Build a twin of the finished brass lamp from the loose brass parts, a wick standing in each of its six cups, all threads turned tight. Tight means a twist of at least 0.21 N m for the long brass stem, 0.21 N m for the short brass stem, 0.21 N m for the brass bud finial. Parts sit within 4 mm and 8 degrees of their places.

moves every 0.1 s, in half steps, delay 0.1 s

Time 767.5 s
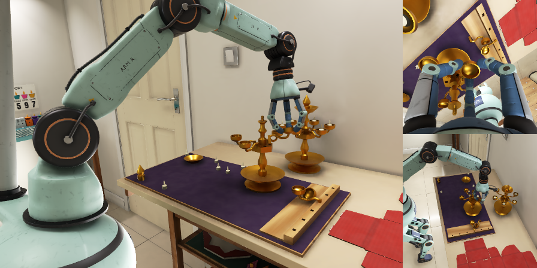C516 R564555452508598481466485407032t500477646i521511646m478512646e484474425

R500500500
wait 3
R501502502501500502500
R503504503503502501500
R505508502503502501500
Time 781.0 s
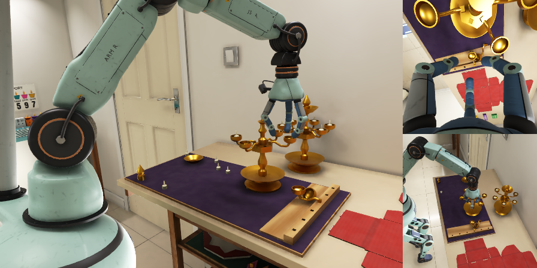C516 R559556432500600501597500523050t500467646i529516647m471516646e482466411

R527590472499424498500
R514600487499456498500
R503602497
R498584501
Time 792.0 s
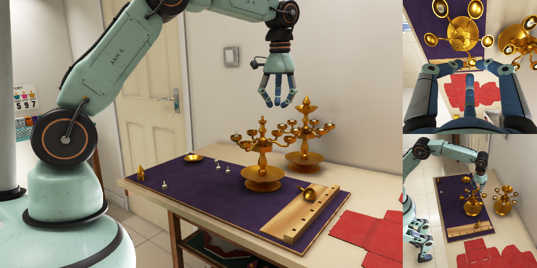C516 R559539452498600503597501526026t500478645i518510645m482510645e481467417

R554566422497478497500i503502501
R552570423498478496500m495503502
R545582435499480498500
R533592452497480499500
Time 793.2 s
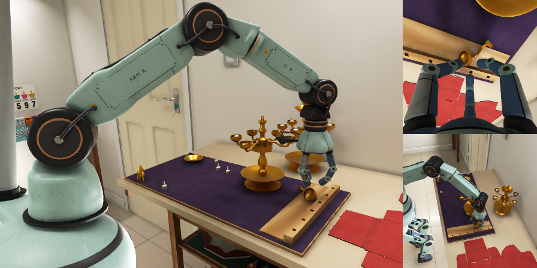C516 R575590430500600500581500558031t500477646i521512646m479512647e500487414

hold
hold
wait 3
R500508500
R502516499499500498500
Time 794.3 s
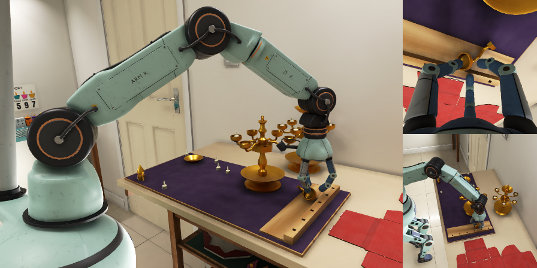C516 R575595430501600500581500558031t500477646i521512646m479512647e502489414

R500510500
R500506500
hold
hold
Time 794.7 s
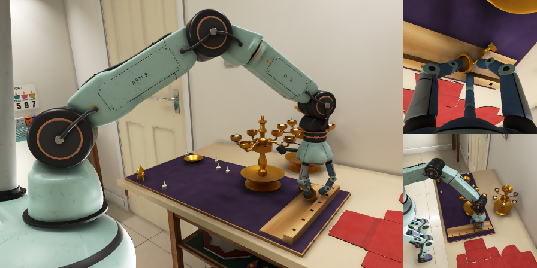C516 R575596430501600500581500558031t500477646i521512646m479512647e502490414

R500500500t500504500i496498500m504497500
hold
Rt500504500i496498500m505497500
Rt500504500i496498500m505498500
Rt500504500i496498500m505498500
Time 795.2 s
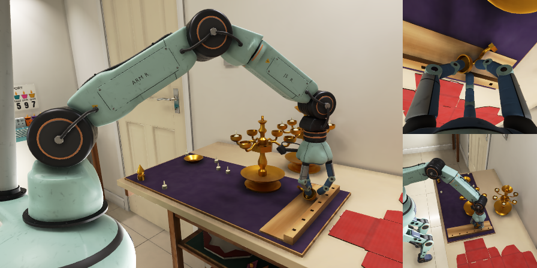C516 R575596430501600500581500558021t500481646i516510646m484509647e502490414

Rt500504500i496498500m505497500
Rt500504500i496497500m505497500
Rt500504500i496497500m505497500
Rt500504500i496497500m505497499
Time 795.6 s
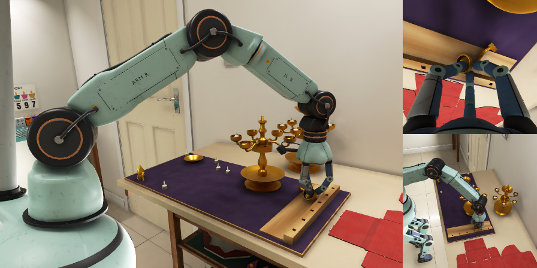C516 R575596430501600500581500558010t500487646i512507647m490506647e502490414

Rt500504500i495497500m505497499
Rt500501500i499499499m501499499
Rt500503498i495497497m505497497
Rt500506496i492495494m509495494
Rt500508495i489493493m511493493
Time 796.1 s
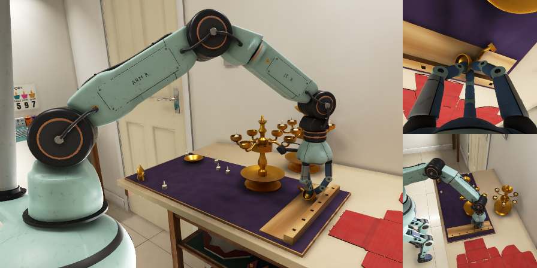C516 R575597430501600500581500558005t500488646i510506646m492505646e502490414

Ri492494495
Ri494494496m509494495
Rt500507497
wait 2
R494488496498492501500
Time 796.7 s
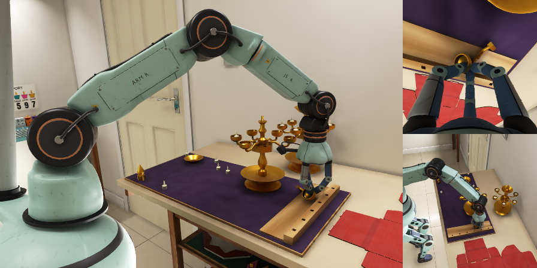C516 R575597430501600500581500558002t500489646i507505645m494504646e502490414

R490478492498482501500t500508496m508493494
R480482485499464503500
R468492479500448504500
R462496480500440504500
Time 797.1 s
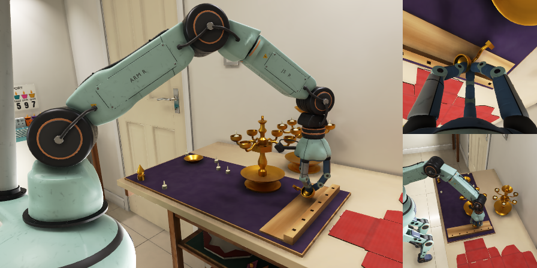C516 R572593427500600499568501574002t500489646i508505645m494504646e499485413

R460496485499438503500i495494497m507493495
R460498490499438503500
R457500493498438505500
R458500495499438507500
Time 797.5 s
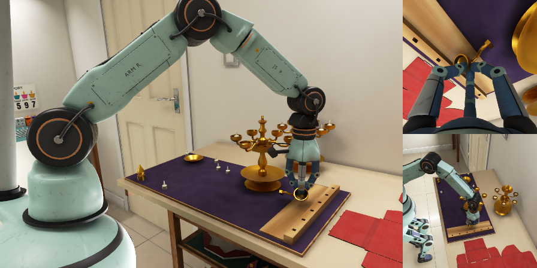C516 R563593424498600498526503596002t500489646i508504645m494504646e495479413

R457500498501438506500m506492495
R457500498501438506500
R459500497501438506500
R457500498503438505500
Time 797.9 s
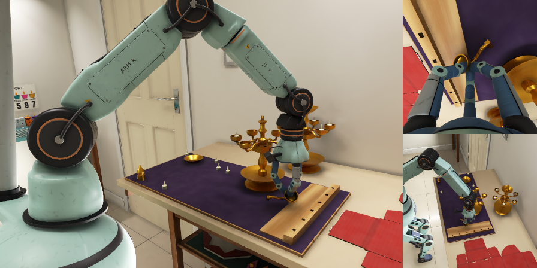C516 R553593424495600496479503598002t500489646i508504645m494504646e491475413

R457500498503438505500
R457498498503438505500
R457500498501438506500
R457502498503438507500
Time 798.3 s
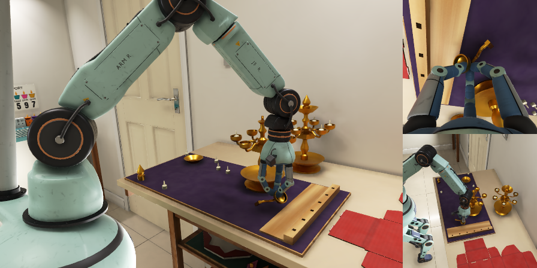C516 R544593423493600495436499577002t500489646i508504645m494504646e487471413

R462506498503444507500
R472516497502462504500
R484524499501482502500
R494516501i496495497m505492495
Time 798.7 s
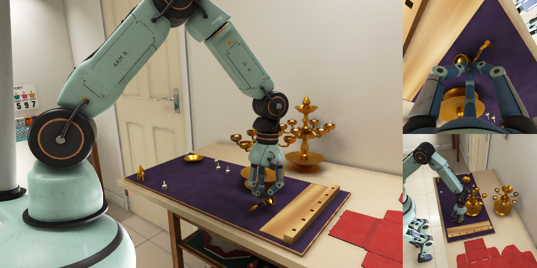C516 R536596423492599494414496550002t500489646i508504645m494504646e486470414

hold
R500500500
hold
Rt500507497i498496498m504494497
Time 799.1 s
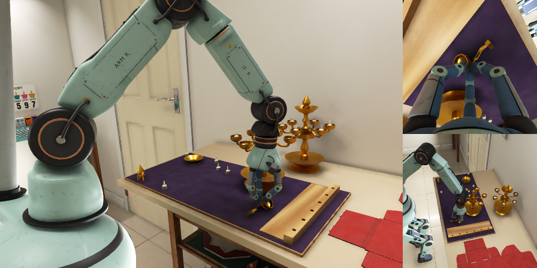C516 R536598423491599494413495549002t500489646i508504645m493504646e486470414

Rt500502499i499499499m501498499
Rt500499500i501501500m499501500
R500500500t500497500i503502500m497502500
Rt500495500i505502500m496502500
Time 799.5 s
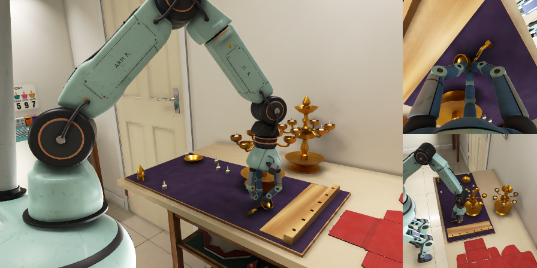C516 R536598423491599494413495549005t500487646i508505645m493505646e486470414

Rt500485500i513507501m485508500
hold
Rt500493500m490506501
Ri504503501
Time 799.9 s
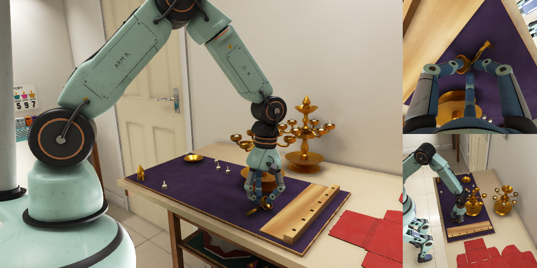C516 R536598423491599494413495549032t500473646i519511646m480511646e486470414

hold
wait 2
R500498500i501500500
R500484500
R500468500
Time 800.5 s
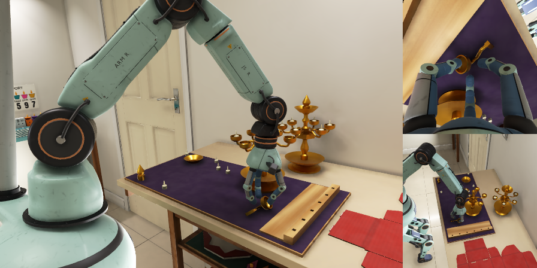C516 R536597423491599494413495549036t500474646i522513647m478513647e485470414

R500458500
R500454500
R500460500
R500472500
